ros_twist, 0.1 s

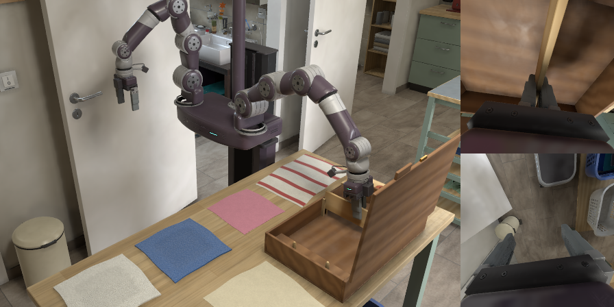R 327 -251 235, 0 0 -100, 0 100 0, 94. L 113 723 79, 0 18 -98, -100 2 0, 12. Base. Camera 1259 1303 953, -62 -63 -47, -72 70 0

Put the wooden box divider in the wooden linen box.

right_twist: {linear: {x: 0.000, y: 0.000, z: 0.000}, angular: {x: 0.00, y: 0.00, z: 0.00}}
right_gripper: {position: 0.094}
left_twist: {linear: {x: 0.001, y: -0.001, z: -0.020}, angular: {x: 0.00, y: 0.00, z: 0.00}}
left_gripper: {position: 0.000}
cmd_vel: {linear: {x: 0.000, y: 0.000}, angular: {z: 0.00}}
